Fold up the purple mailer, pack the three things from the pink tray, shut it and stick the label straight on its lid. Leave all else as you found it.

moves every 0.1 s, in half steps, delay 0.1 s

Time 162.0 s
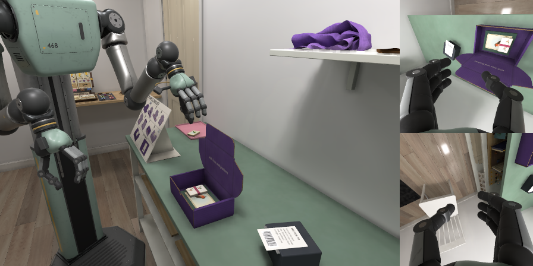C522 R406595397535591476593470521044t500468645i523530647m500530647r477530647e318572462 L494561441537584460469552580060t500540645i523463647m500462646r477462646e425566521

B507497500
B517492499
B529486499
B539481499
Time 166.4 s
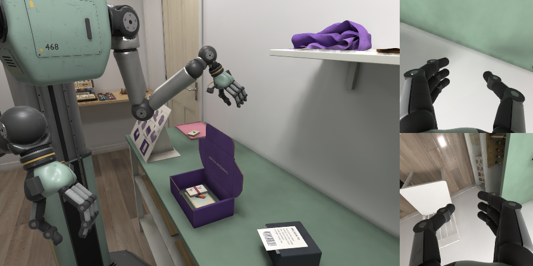C522 R432595348534591476593470520044t500468645i523530647m500530647r477530647e345572414 L538568515551586507446526580066t500543645i523459646m500459646r477459646e437573505

L481534614508490511500
L473538613505488514500
L468540609500488517500
L461542607498488521500
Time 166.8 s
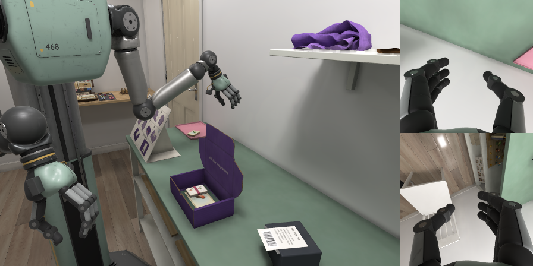C522 R432595348534591476593470520044t500468645i523530647m500530647r477530647e345572414 L536575538544589514439518577066t500543645i523459646m500459646r477459646e439573506

L457542605496490522500
L455544606495490521500
L454544604495490521500
L450546602492490520500
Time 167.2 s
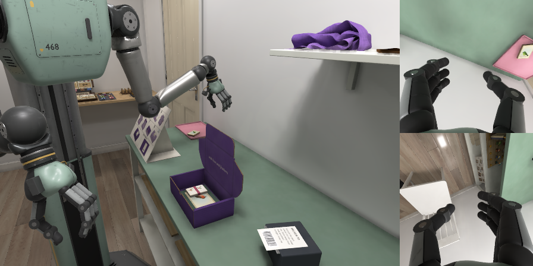C522 R432595348534591476593470520044t500468645i523530647m500530647r477530647e345572414 L526587564526595514430509571066t500543645i523459646m500459646r477459646e443571511

L446546600490490520500
L443548595487490519500
L439550593484490519500
L435552591483492517500
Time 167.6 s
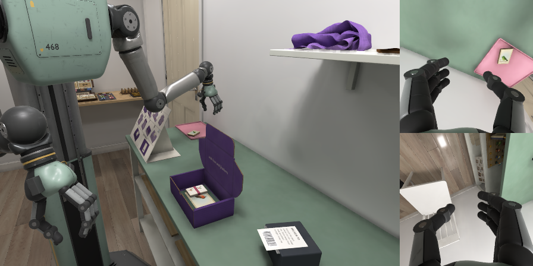C522 R432595348534591476593470520044t500468645i523530647m500530647r477530647e345572414 L514598587510599507425503566066t500543645i523459646m500459646r477459646e448567522

L434552589483492517500
L434554587487492512500
L436560585495492506500
L438568579507492500500
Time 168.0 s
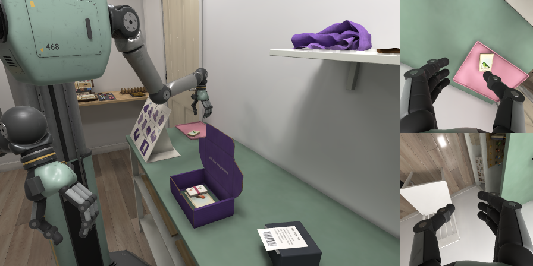C522 R432595348534591476593470520044t500468645i523530647m500530647r477530647e345572414 L500610606498600494420502560066t500543645i523459646m500459646r477459646e451561535

L446568568514492495500
L465544540512496496500
L488512514
hold
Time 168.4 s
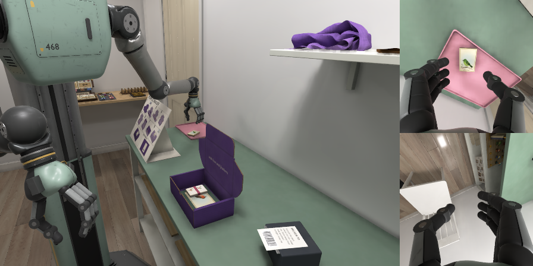C522 R432595348534591475593470520044t500468645i523530647m500530647r477530647e345572414 L490623620500600498417501556066t500543645i523459646m500459646r477459646e449558541

hold
hold
hold
hold
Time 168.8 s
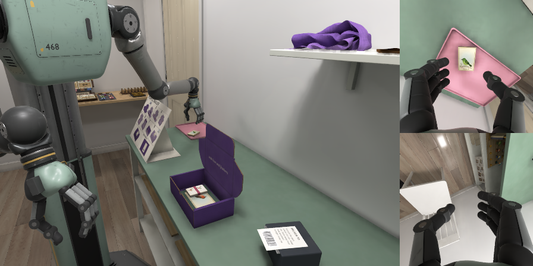C522 R432595348534591475593470520044t500468645i523530647m500530647r477530647e345572414 L490624621500600500418500557066t500543645i523459646m500459646r477459646e448558541

L498498497
hold
hold
hold
L497534500499498498500t500498500i500501500m500501500r500501500
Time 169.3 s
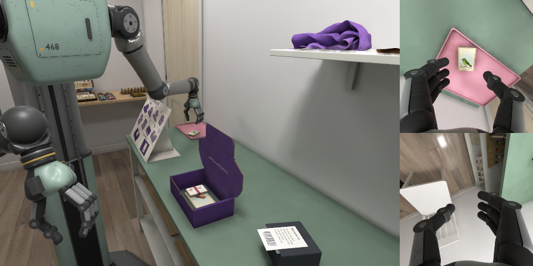C522 R432595348534591475593470520044t500468645i523530647m500530647r477530647e345572414 L490624621500600500418500557066t500543645i523459646m500459646r477459646e448559541

L498568501499496498500t500494500i500503500m500503500r500503500
L500576500500496500500t500498500i500501500m500501500r500501500
L501564502t500501500e518484514
L500550500502498499500t500502500
